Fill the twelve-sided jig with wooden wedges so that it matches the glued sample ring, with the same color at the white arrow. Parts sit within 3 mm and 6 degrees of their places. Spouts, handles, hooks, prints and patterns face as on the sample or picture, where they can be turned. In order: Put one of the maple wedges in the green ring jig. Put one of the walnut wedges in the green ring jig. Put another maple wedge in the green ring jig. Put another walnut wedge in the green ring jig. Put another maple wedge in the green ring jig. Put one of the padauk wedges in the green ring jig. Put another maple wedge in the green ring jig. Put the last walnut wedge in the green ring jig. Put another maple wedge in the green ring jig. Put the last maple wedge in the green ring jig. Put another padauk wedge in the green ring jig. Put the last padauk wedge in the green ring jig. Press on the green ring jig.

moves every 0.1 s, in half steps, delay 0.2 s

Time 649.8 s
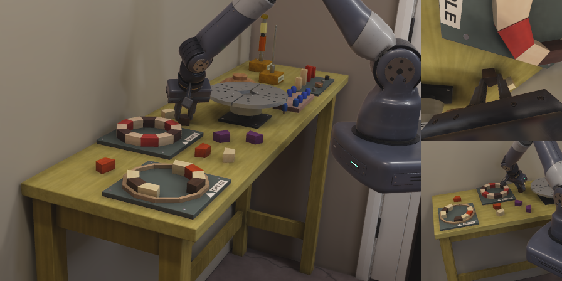C521 R485632649488587548403500476025e544515612

R499460477500490500500
R498462455500478500500
R496462434500470500500
R493464423500466500500
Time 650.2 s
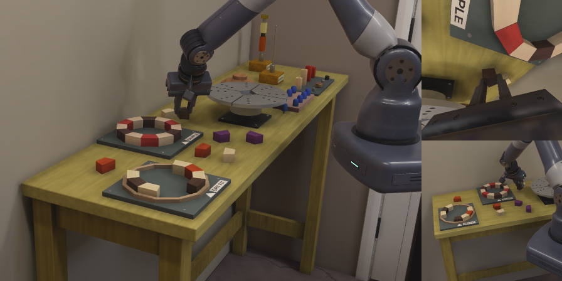C521 R485625646485587548404500471025e547512610

R493466418500462500500
R496472419500462500500
R494476420500464500500
R492478421500464500500
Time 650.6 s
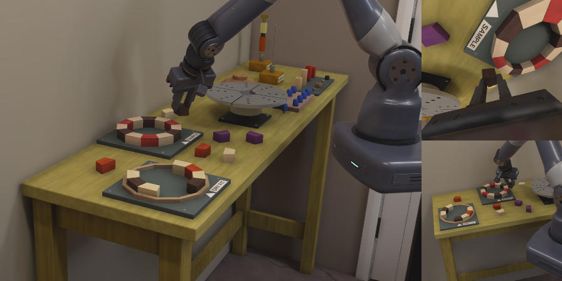C521 R483618629473586542415500447025e554505603

R493484418498462501500
R494488420498464501500
R494494420500464500500
R492500421500462500500
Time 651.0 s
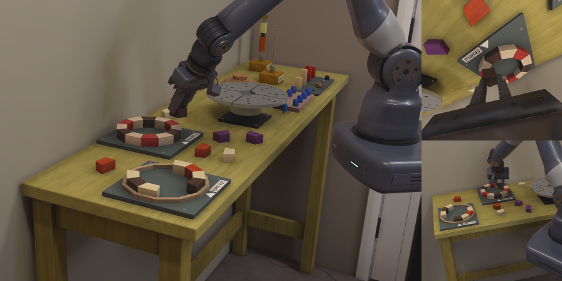C521 R481614611462586533434500425025e559501596

R492506421499462498500
R494510420497464499500
R493514418498462501500
R494516420500462500500
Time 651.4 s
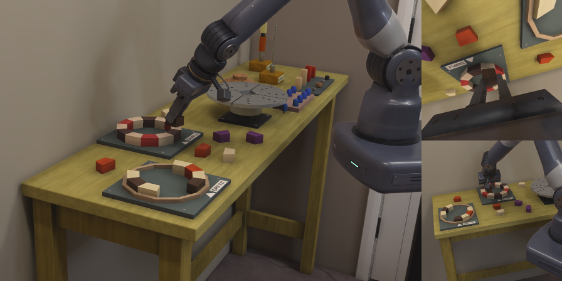C521 R479614593455587522457500410025e561501591

R492516421500464500500
R492516421498464501500
R495516422498464501500
R496512430500466500500
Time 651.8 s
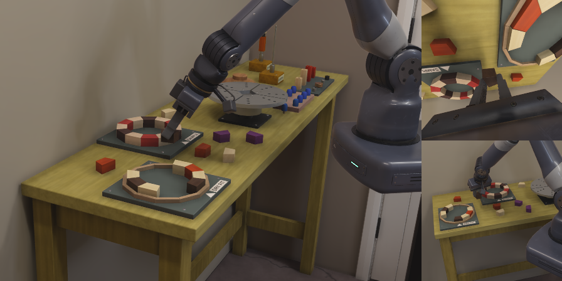C521 R477618575451587508484500401025e559503586

R495508443500472500500
R498508460498482501500
R498504481498490501500
R500500496
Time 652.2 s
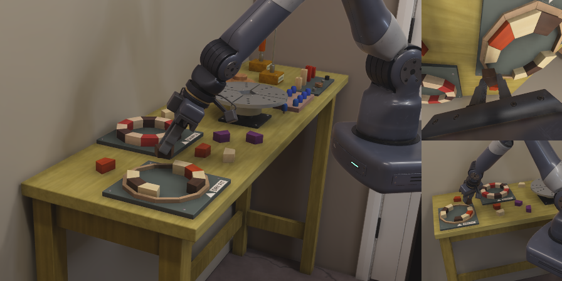C521 R476621560450587497507501400025e557506581

hold
hold
R503512503
R503524503499502498500
R503526503
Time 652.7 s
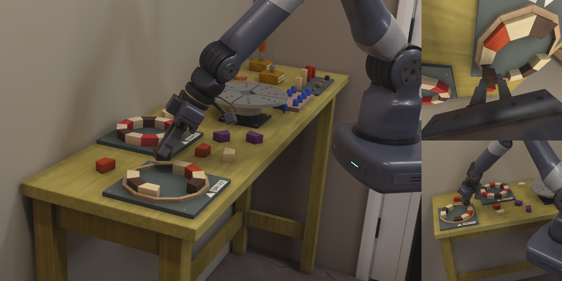C521 R476621559450586495510500401025e556506580

R503522503500500500500
R506518504
R504512505
R502506506
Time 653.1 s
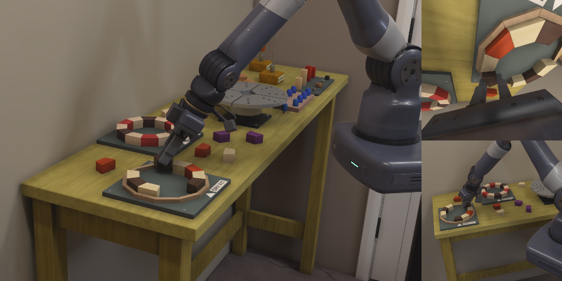C521 R476627559451587495509500400025e553509579

hold
R503500503
hold
hold
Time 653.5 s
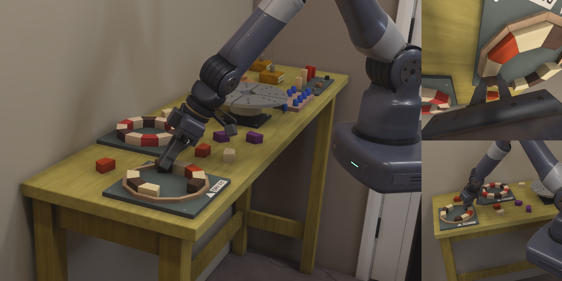C521 R477629560451587495510500400025e552510579

hold
R501498502500500500515
hold
hold
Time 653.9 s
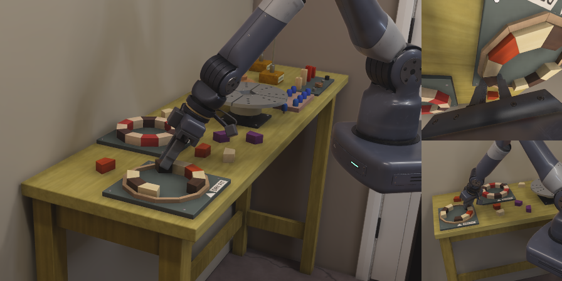C521 R477629560450587495510500400026e552510579

hold
R503490501
R503476501
R501464513500498500500
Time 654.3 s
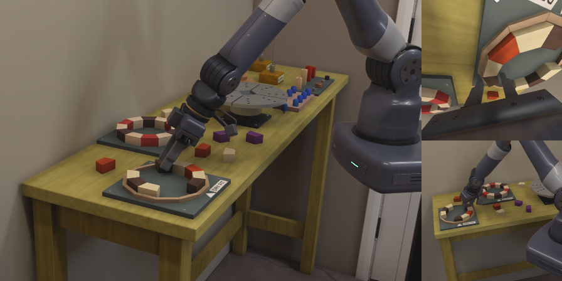C521 R477629560451587495510500400040e552510579

R500458535499494498500
R499464564499488498500
R500476587502482499500
R499486598502480499500
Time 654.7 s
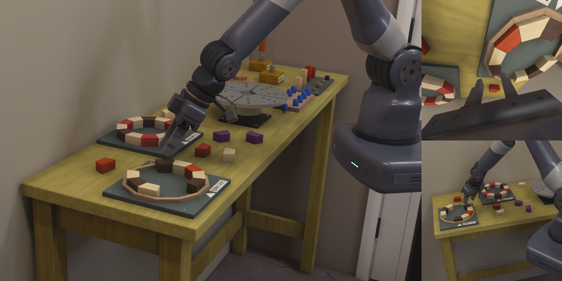C521 R477621565451587493513500401040e556506583

R498494606501480497500
R498498606501480497500
R499500603500480500500
R499502603500478500500
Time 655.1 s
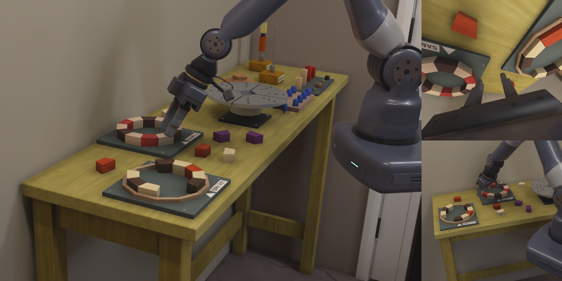C521 R476619587454588487527500404040e557503595

R499504603502478499500
R499504603504480498500
R499504603502480499500
R499504605501480497500
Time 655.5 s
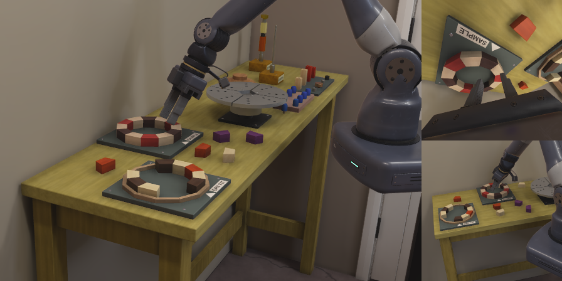C521 R476619609457588481541500409040e556504609

R499504603501480497500
R500506600502480499500
R499508603502480499500
R498508601502482499500
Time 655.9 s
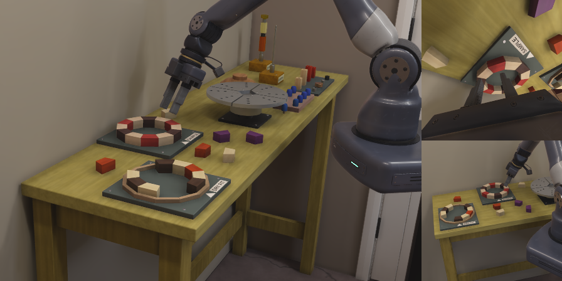C521 R475621632462589475555500416040e554509622

R498510597502482499500
R500514581502484499500
R501518558502490499500
R501514532502494499500
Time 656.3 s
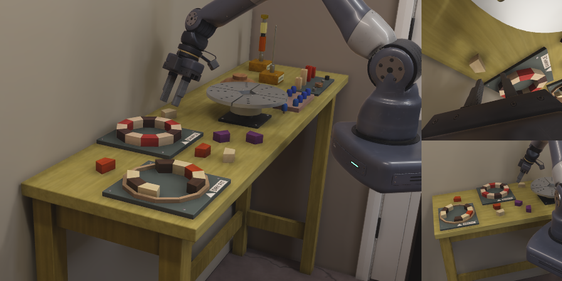C521 R475622651466589471565500424040e551517635

R501506513
hold
hold
hold
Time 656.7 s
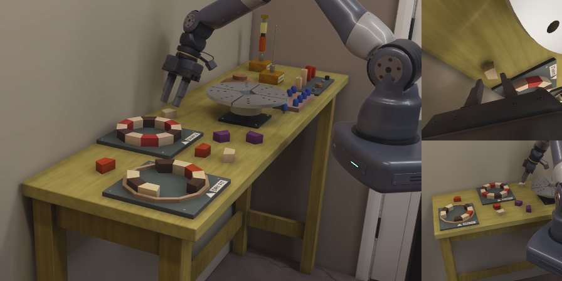C521 R475625660468590470570500428040e549522641

hold
R501496497
R500496496
hold
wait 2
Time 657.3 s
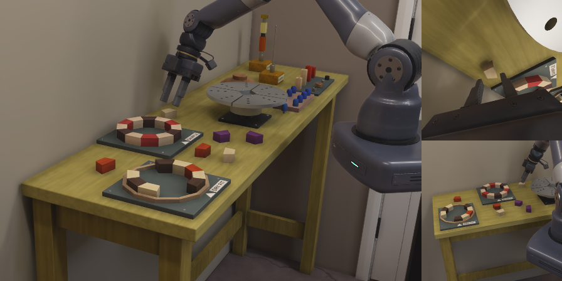C521 R475625660468590470569500428040e549522640

R499510498
R496522495
R496526495
R498524496
R501516497
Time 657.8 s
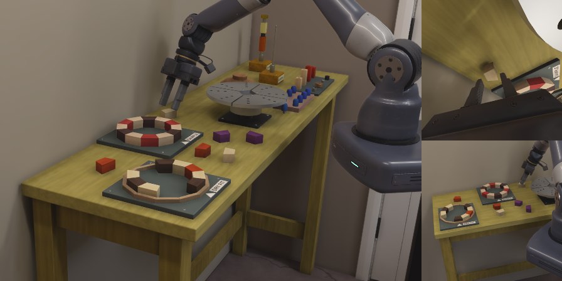C521 R474628659468590470569500428040e548524640

R502508499
hold
hold
R502500499501500502481
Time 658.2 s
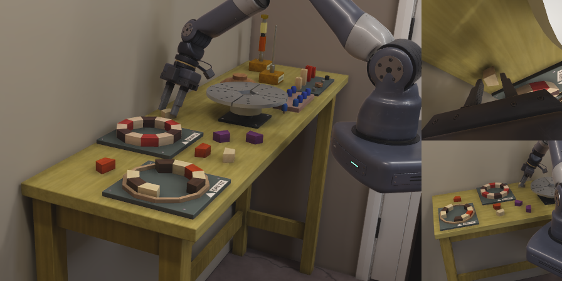C521 R474632659468590470569500428040e547526641

hold
R502498499500500500500
hold
hold
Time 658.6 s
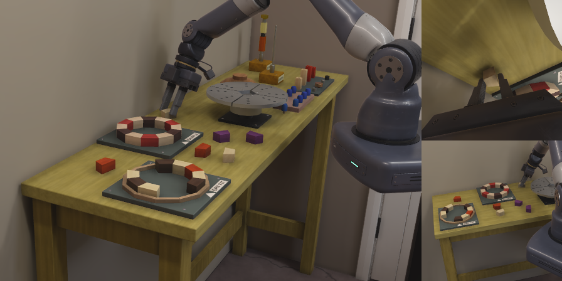C521 R474632659468590470569501428026e547526641

hold
R502498499500500500495
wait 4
R502484499
R502468495
R504460474
R507460451
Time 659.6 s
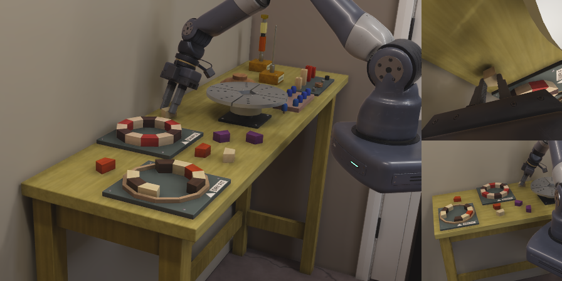C521 R474630659468590470569501428025e547525641

R510462426500502500500
R511464408500504500500
R513468403
R513470403498502501500
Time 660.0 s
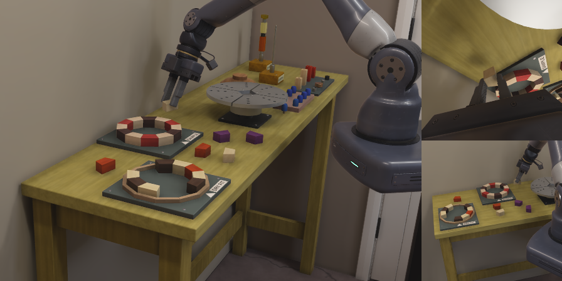C521 R475621646467590471568501427025e550517634

R511472404498504501500
R511474399
R512478401500502500500
R512480401499502498500
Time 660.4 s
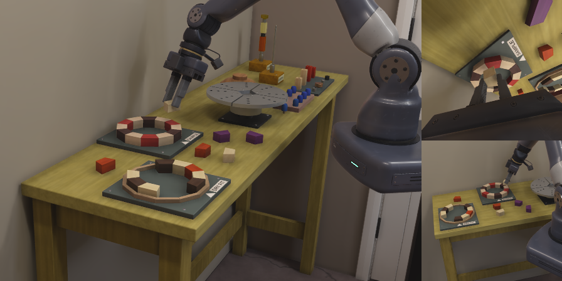C521 R477615625466590471566501425025e555508622

R513482399499504498500
R513486399
R513492399498502501500
R512498401498502501500
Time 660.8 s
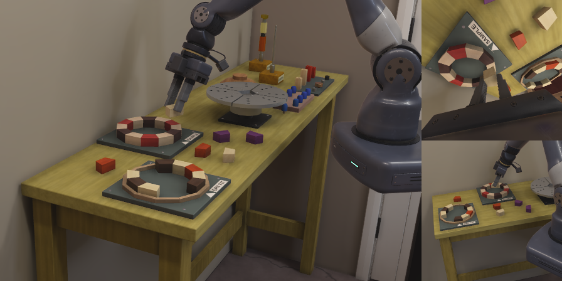C521 R479612605466590472565501424025e559502610

R513502399500504500500
R512506401500504500500
R512512401
R512514401498502501500
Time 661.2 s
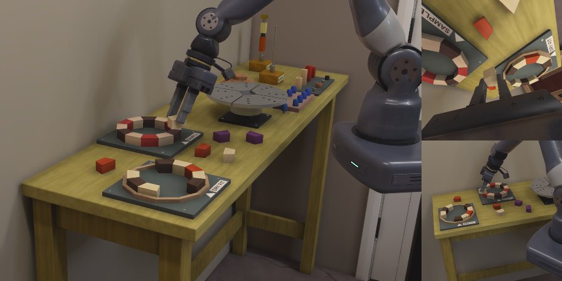C521 R482611583466590473563501422025e562500600

R514516400498504501500
R512518401500504500500
R510518402
R512518401498502501500
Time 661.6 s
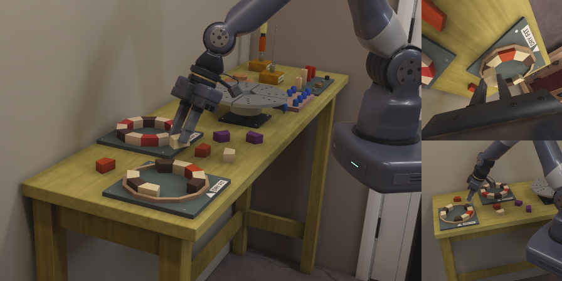C521 R484615558465590474561501421025e561501589

R512516408498504501500
R510514413
R510512432500502500500
R506510454
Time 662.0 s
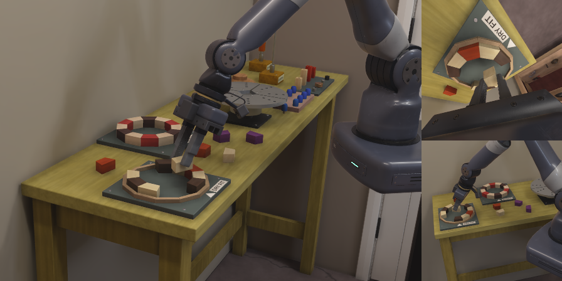C521 R486619537464590474559501419025e560505578

R505506476
R502500495
hold
hold
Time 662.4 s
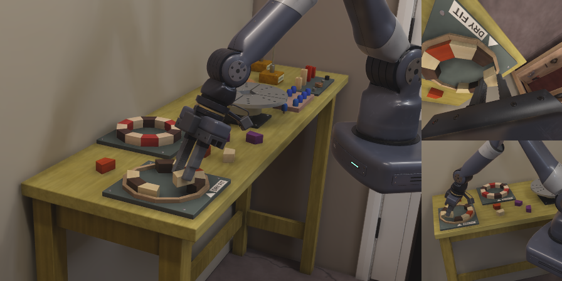C521 R487621528464590475558501419025e559508571

hold
hold
R502498504
R502498506
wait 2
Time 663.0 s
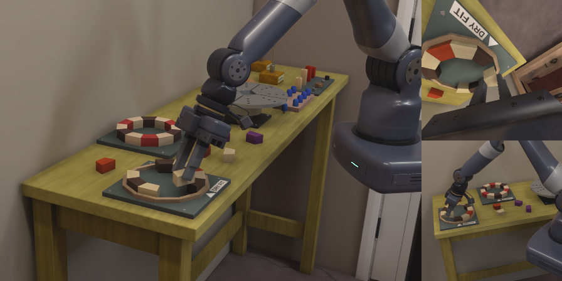C521 R487621528464590475558501419025e559508571

hold
R501512502499500498500
R501524502501502497500
R503528501
R505524502500500500500
